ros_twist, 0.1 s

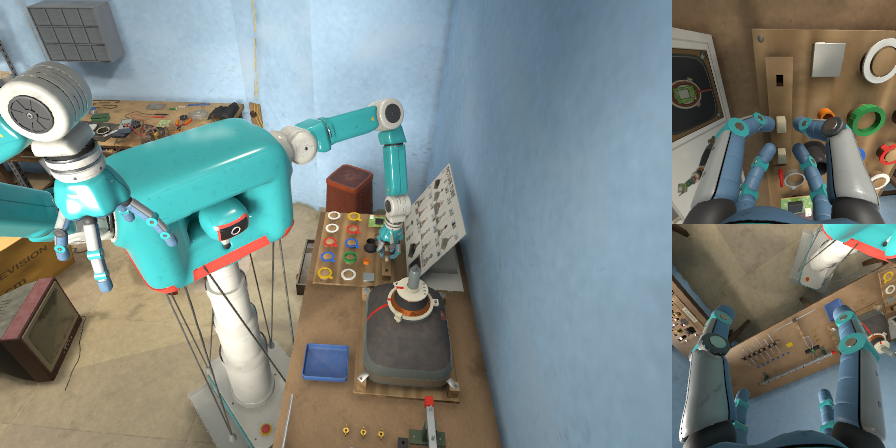R 364 -245 1418, 0 0 -100, 48 88 1, 126, tips 0 -73 123, 72 0 123, 0 72 123, -72 0 123. L 167 541 794, -7 -6 -100, 0 -100 6, 32, tips 0 23 123, 22 0 123, 0 -23 123, -23 0 123. Base. Camera 894 -271 1806, -61 48 -63, 63 78 -1

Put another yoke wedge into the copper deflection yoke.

right_twist: {linear: {x: 0.000, y: 0.000, z: 0.000}, angular: {x: 0.00, y: 0.00, z: 0.00}}
right_gripper: {position: 0.126}
right_thumb: {thumb_x: 0.000, thumb_y: 0.000, thumb_z: 0.000}
right_index: {index_x: 0.000, index_y: 0.000, index_z: 0.000}
right_middle: {middle_x: 0.000, middle_y: 0.000, middle_z: 0.000}
right_ring: {ring_x: 0.000, ring_y: 0.000, ring_z: 0.000}
left_twist: {linear: {x: 0.004, y: 0.001, z: -0.062}, angular: {x: 0.00, y: 0.00, z: 0.00}}
left_gripper: {position: 0.031}
left_thumb: {thumb_x: 0.000, thumb_y: 0.000, thumb_z: 0.000}
left_index: {index_x: 0.000, index_y: 0.000, index_z: 0.000}
left_middle: {middle_x: 0.000, middle_y: 0.000, middle_z: 0.000}
left_ring: {ring_x: 0.000, ring_y: 0.000, ring_z: 0.000}
cmd_vel: {linear: {x: 0.000, y: 0.000}, angular: {z: 0.00}}
